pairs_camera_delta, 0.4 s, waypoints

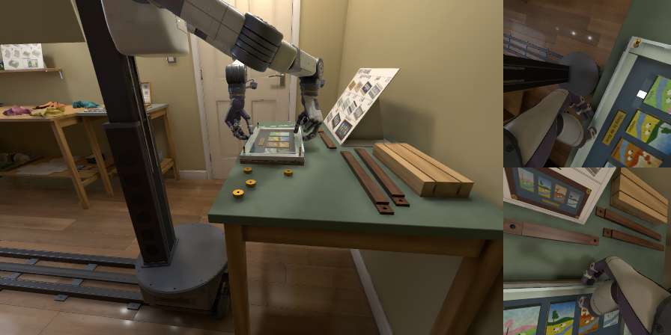R 182 -126 849, -48 70 53, 63 70 -34, 24, tips 15 28 124, 24 66 124, 6 67 125, -10 42 60, -22 40 54. L -16 -129 880, 49 86 -15, 62 -47 -63, 20, tips 15 -29 124, 24 -64 126, 6 -64 125, -10 -41 66, -21 -39 60. Base. Camera 1078, -3 -92 -40

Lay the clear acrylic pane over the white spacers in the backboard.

R: position x=+11 y=+7 z=+2 rotation rx=-1.3 ry=+0.5 rz=-1.5 grip=-2 thumb thumb_x=+0 thumb_y=+1 thumb_z=+0 index index_x=+0 index_y=-1 index_z=+1 middle middle_x=+0 middle_y=-2 middle_z=+0 ring ring_x=+0 ring_y=-1 ring_z=+5 little little_x=+0 little_y=+0 little_z=+3 | L: position x=+0 y=+0 z=+0 grip=+1 thumb thumb_x=+0 thumb_y=+1 thumb_z=+1 index index_x=-1 index_y=-1 index_z=+0 middle middle_x=+0 middle_y=+0 middle_z=-1 little little_x=+0 little_y=+0 little_z=+0 | base forward=+0 left=+0 turn_left=+0.0
